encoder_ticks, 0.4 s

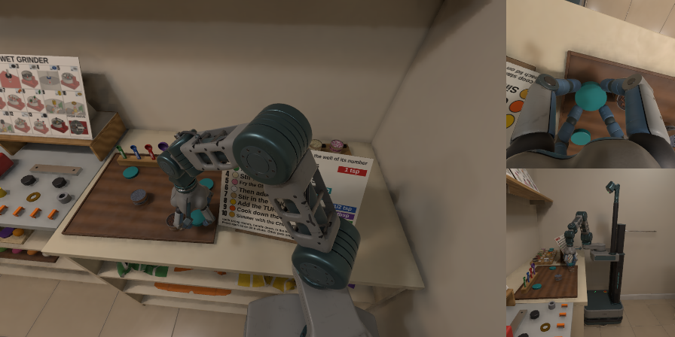R joints -13 -52 24 106 0 50 5, 382 383 915, 0 0 -100, 50 87 0, 53, tips 0 -36 157, 36 0 157, 0 36 157, -35 0 157. Torso joints 595. Base. Head 5 48. Camera 17 169 1566, 67 6 -74, 9 -100 0
1898,1461,2318,3257,2043,2616,2105,53,0,-36,157,36,0,157,0,36,157,-35,0,157,595,0,0,2048,2106,2594

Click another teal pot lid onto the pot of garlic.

1854,1608,2432,3005,2054,2749,2020,37,0,-29,155,27,0,154,0,25,154,-25,0,153,595,0,0,2048,2104,2593
